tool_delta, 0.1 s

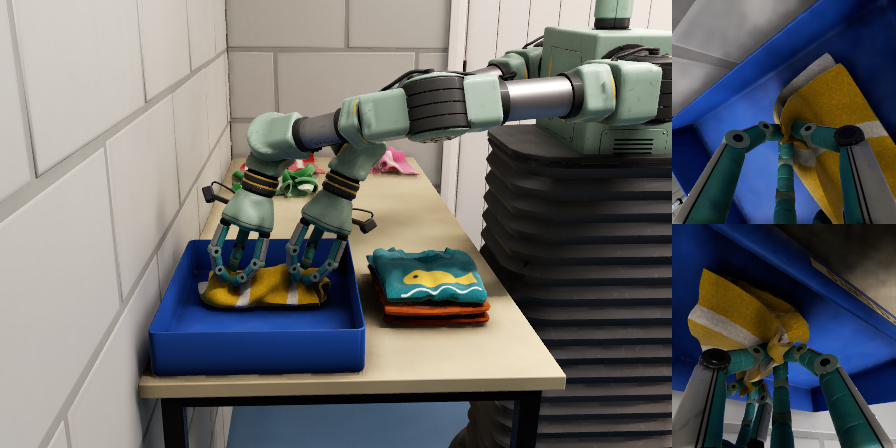R -52 446 1072, -38 91 -17, 7 -16 -98, 10, tips 0 -22 144, 7 1 146, -10 1 147. L -175 446 1068, -32 93 -18, -7 16 98, 7, tips 0 17 143, 6 -3 143, -10 -3 145. Base. Camera 506, 0 31 95, 100 -1 0

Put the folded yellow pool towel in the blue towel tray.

R503503505499500500526t500527485i462481461m541481458 L498496505501500500523t500476486i469517468m538519464 B500500500
